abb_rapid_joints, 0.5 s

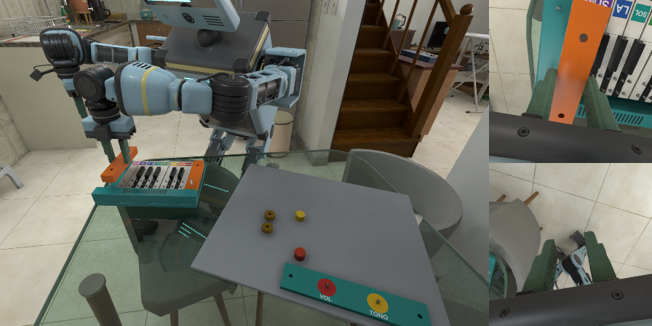R joints 138 74 -86 123 -79 101 78, 419 -352 136, -1 0 -100, -47 -88 0, 32. L joints 129 -2 -86 70 -88 95 -85, 539 -70 97, 0 0 -100, -38 93 0, 31. Torso joints 267. Base. Camera 940 481 479, -77 -33 -55, -41 91 2
T_ROB_R: MoveAbsJ [137.6,73.8,-86.3,122.8,-78.5,101.3,78.4], vmax, fine, tool0;
T_ROB_R: g_MoveTo 32.0;
T_ROB_L: MoveAbsJ [129.3,-1.8,-85.8,70.4,-87.8,95.3,-85.4], vmax, fine, tool0;
T_ROB_L: g_MoveTo 31.2;
Set_torso [267.2];
Set_base [0.0,0.0,0.0];

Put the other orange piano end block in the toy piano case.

T_ROB_L: MoveAbsJ [129.0,-7.2,-86.2,64.7,-88.6,94.1,-84.2], vmax, fine, tool0;
T_ROB_L: g_MoveTo 21.4;
Set_base [0.0,0.1,0.0];
